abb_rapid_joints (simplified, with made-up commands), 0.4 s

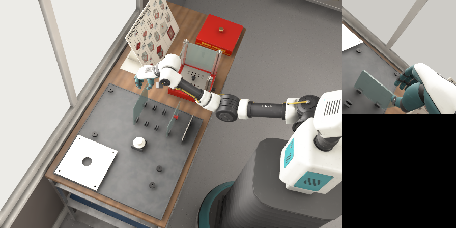R joints 63 3 58 1 -79 1, 717 -267 219, 4 0 -100, 100 -6 4, 22, tips 15 28 125, 21 65 126, 4 65 125, -12 65 122, -27 68 109. Torso joints 342. Base. Camera 494 668 1583, 4 -52 -86, -97 -21 8
MoveAbsJ [62.6,3.4,57.8,1.1,-78.8,1.4], v10, fine, tool0;
g_MoveTo 21.9;
Set_thumb [14.6,28.2,124.7];
Set_index [21.5,65.2,125.8];
Set_middle [3.9,65.0,125.3];
Set_ring [-12.3,65.5,122.0];
Set_little [-27.4,67.5,108.9];
Set_torso [342.0];
Set_base [0.0,0.0,0.0];

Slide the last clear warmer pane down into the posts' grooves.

MoveAbsJ [62.9,1.8,56.4,2.3,-76.3,-1.8], v80, fine, tool0;
g_MoveTo 21.7;
Set_thumb [14.7,28.1,124.7];
Set_middle [4.0,64.9,125.2];
Set_ring [-12.3,64.9,121.5];
Set_little [-27.3,67.7,108.9];
